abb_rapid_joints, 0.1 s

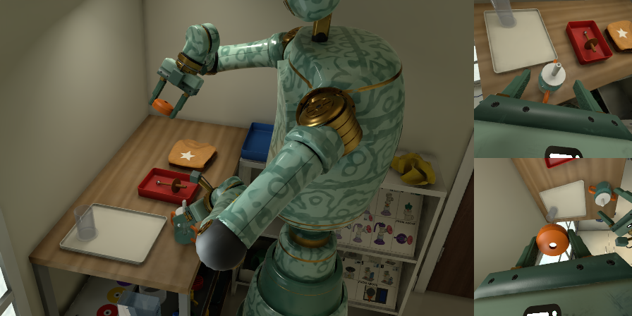R joints 73 27 -56 129 107 -135 -120, 436 -69 367, 49 21 -85, -85 33 -40, 56. L joints 62 42 -112 128 11 -66 -83, 354 55 111, 55 -49 -67, -66 -76 1, 85. Torso joints 364. Base. Camera 256 1029 909, -2 -85 -53, -100 -1 5
T_ROB_R: MoveAbsJ [73.0,27.3,-55.6,129.2,107.1,-135.5,-120.4], vmax, fine, tool0;
T_ROB_R: g_MoveTo 56.5;
T_ROB_L: MoveAbsJ [62.3,41.7,-111.8,128.3,10.8,-65.6,-83.1], vmax, fine, tool0;
T_ROB_L: g_MoveTo 85.1;
Set_torso [364.1];
Set_base [0.0,0.0,0.0];

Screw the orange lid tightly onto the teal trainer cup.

T_ROB_R: MoveAbsJ [72.3,24.5,-60.7,126.5,107.0,-135.4,-118.1], vmax, fine, tool0;
T_ROB_R: g_MoveTo 40.5;
T_ROB_L: MoveAbsJ [55.6,44.7,-111.7,125.3,-10.0,-58.7,-78.7], vmax, fine, tool0;
Set_base [-0.1,0.0,0.0];
